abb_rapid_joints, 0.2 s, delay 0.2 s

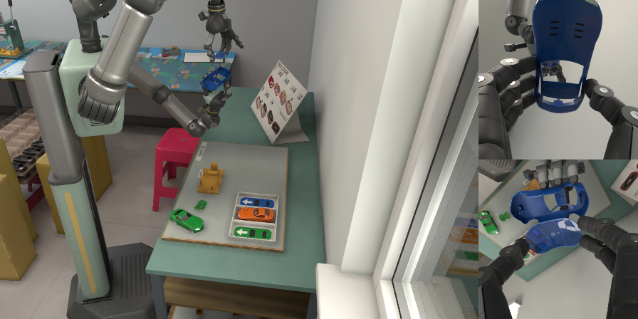R joints 154 7 -119 85 -74 60 128, 491 -18 523, 8 7 -99, 81 58 11, 56, tips 0 -42 145, 23 29 146, 0 32 146, -23 91 139. L joints 39 25 -78 94 71 49 56, 490 18 411, 8 -36 93, 66 -68 -32, 52, tips 0 38 144, 23 -31 146, 0 -32 146, -23 -32 146. Torso joints 772. Base. Camera 223 -1397 995, 20 81 -55, 97 -23 2
T_ROB_R: MoveAbsJ [153.5,7.0,-118.9,84.7,-73.6,60.4,127.7], vmax, fine, tool0;
T_ROB_R: g_MoveTo 56.3;
T_ROB_R: Set_thumb [0.0,-42.4,144.9];
T_ROB_R: Set_index [23.0,29.4,146.4];
T_ROB_R: Set_middle [0.0,31.6,146.4];
T_ROB_R: Set_ring [-23.0,91.1,138.5];
T_ROB_L: MoveAbsJ [38.7,25.2,-78.4,93.6,70.8,49.1,55.6], vmax, fine, tool0;
T_ROB_L: g_MoveTo 51.9;
T_ROB_L: Set_thumb [0.0,37.6,144.5];
T_ROB_L: Set_index [23.0,-30.7,146.3];
T_ROB_L: Set_middle [0.0,-32.0,146.3];
T_ROB_L: Set_ring [-23.0,-31.9,146.5];
Set_torso [772.1];
Set_base [0.0,0.0,0.0];

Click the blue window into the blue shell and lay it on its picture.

T_ROB_R: MoveAbsJ [152.6,3.7,-118.5,84.0,-69.0,60.2,133.4], vmax, fine, tool0;
T_ROB_R: g_MoveTo 41.2;
T_ROB_R: Set_thumb [0.0,-37.6,144.7];
T_ROB_R: Set_index [23.0,26.8,145.8];
T_ROB_R: Set_middle [0.0,28.2,145.7];
T_ROB_R: Set_ring [-23.0,94.7,135.7];
T_ROB_L: MoveAbsJ [25.8,3.3,-54.7,85.7,71.4,66.9,64.0], vmax, fine, tool0;
T_ROB_L: g_MoveTo 37.4;
T_ROB_L: Set_thumb [0.0,2.3,132.8];
T_ROB_L: Set_index [23.0,-12.0,141.4];
T_ROB_L: Set_middle [0.0,-12.2,141.4];
T_ROB_L: Set_ring [-23.0,-12.0,141.5];
Set_base [0.0,0.1,0.0];
